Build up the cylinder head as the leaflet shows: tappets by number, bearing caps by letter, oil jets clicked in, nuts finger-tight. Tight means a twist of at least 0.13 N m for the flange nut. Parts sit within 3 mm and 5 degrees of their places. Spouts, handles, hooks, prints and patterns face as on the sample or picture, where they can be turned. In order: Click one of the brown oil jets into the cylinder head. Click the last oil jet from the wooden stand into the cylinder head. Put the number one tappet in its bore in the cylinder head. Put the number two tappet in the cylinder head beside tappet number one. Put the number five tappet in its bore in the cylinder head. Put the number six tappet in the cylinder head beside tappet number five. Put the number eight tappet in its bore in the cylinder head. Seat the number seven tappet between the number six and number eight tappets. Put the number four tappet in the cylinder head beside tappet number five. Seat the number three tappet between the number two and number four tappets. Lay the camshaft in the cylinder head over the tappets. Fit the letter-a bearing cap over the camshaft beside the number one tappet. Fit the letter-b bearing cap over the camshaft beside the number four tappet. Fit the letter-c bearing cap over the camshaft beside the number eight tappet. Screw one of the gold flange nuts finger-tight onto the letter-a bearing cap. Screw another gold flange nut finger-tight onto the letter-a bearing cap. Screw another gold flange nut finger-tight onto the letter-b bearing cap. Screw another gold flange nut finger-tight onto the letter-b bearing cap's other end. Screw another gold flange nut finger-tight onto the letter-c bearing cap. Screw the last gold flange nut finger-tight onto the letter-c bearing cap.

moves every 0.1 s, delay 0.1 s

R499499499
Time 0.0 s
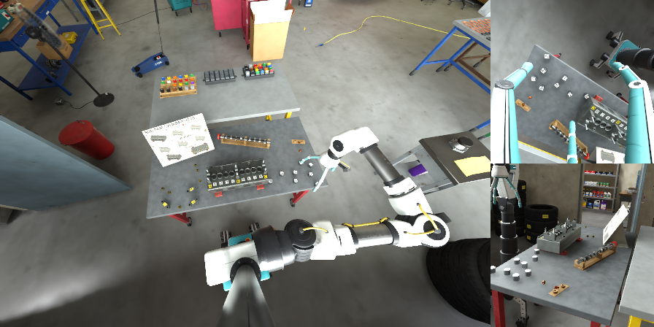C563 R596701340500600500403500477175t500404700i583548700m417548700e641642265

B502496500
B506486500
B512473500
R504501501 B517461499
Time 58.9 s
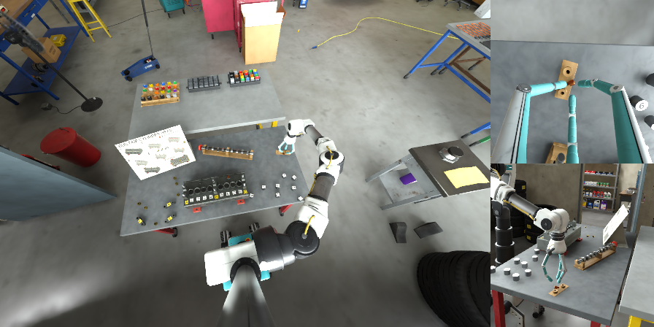C563 R578770418500600500469500405028t500480699i518510700m482510699e598666336

R499504498t500501500i499500500m501499500
R498510499t500504499i494497498m505497499
R498519499t500501500i499500500m501499500
R497524499501501500500
R499523498
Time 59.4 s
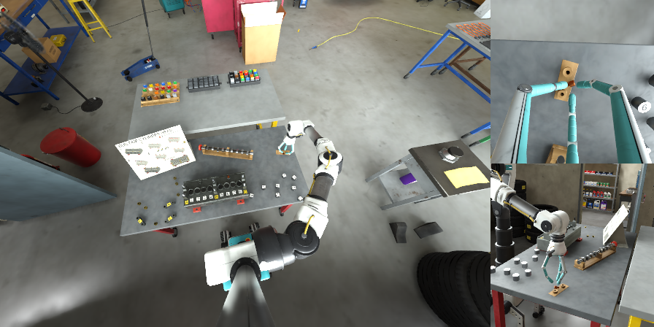C563 R578774418500600500470499405022t500482699i514508699m485509699e597668337

R499516498
R499508498
hold
hold
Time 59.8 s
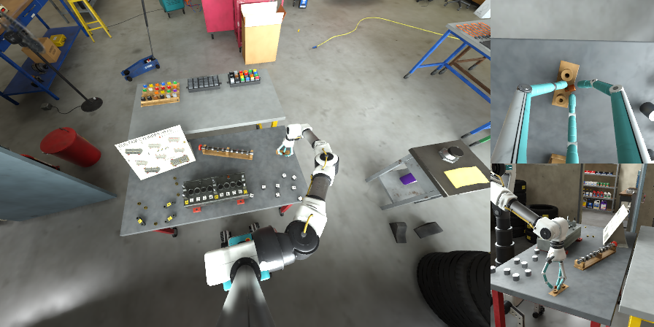C563 R578780418500600500469500405025t500481699i517510700m483509699e595671337

hold
Rt500502500i498498500m502499500
Rt500504500i496497500m504498500
Rt500504500i496497500
Rt500504500i495498500m504498500
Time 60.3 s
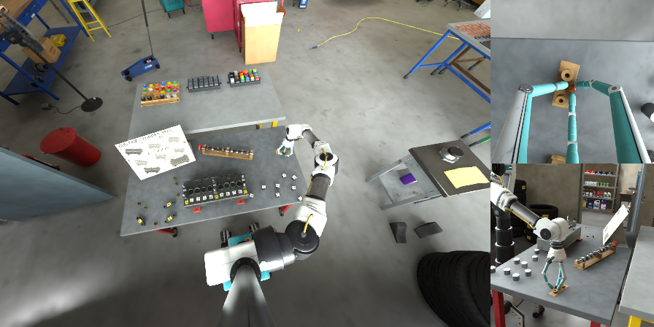C563 R577781418500600500469500405019t500484699i514508700m486508699e595672337

Rt500504500i495498500m504498500
Rt500504500i495498500m504498500
Rt500501499i497498499m502499499
Rt500505498i492495497m507496497
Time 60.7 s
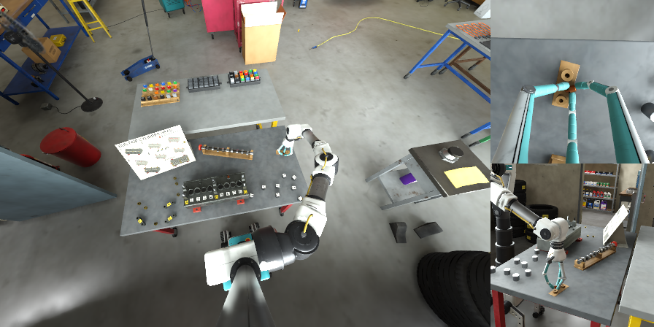C563 R577781418500600500469500405014t500486700i511507700m488507700e595671337

R499498498t500508497i490493495m511494495
R499493498m510494496
R499486498i491494496
R499474497500498499500
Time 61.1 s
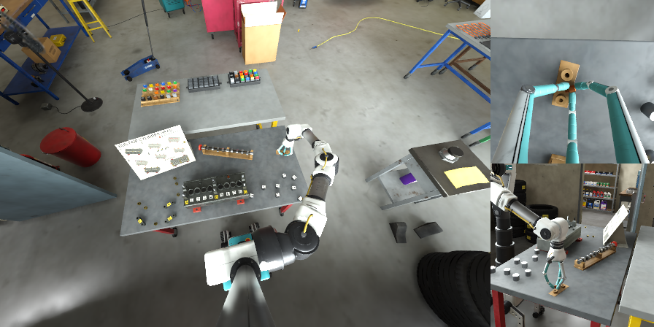C563 R577780418500600500469500405012t500487699i510506699m489506699e596671337

R499465494500494499500e510481498
R499463487500485500500m509495497e518478492
R500469478499475500500e523480486
R500487473499468500500e522488484
